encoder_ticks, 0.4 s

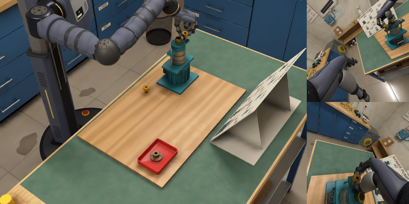R joints 88 22 -75 93 68 -74 36, 578 19 241, 0 0 -100, 82 58 0, 18, tips 15 30 124, 23 61 125, 6 64 125, -10 43 56, -22 42 51. L joints 87 87 -50 130 93 -87 34, 392 328 331, 0 0 -100, -99 17 0, 96, tips 15 12 123, 21 -106 124, 4 -106 125, -13 -107 122, -28 -104 102. Torso joints 726. Base. Camera 908 -1399 1261, -23 68 -70, 96 29 -3
3050,2299,1193,3106,2819,1210,2456,18,15,30,124,23,61,125,6,64,125,-10,43,56,-22,42,51,3038,3043,1475,3531,3109,1054,2439,96,15,12,123,21,-106,124,4,-106,125,-13,-107,122,-28,-104,102,726,0,0,2048

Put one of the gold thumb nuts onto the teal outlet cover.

3096,2177,1137,3072,2670,919,3016,3,16,46,119,23,54,123,5,56,122,-10,42,56,-22,42,51,3041,3037,1478,3529,3110,1046,2441,96,15,12,123,21,-106,124,4,-106,125,-13,-107,122,-28,-104,102,724,0,0,2048
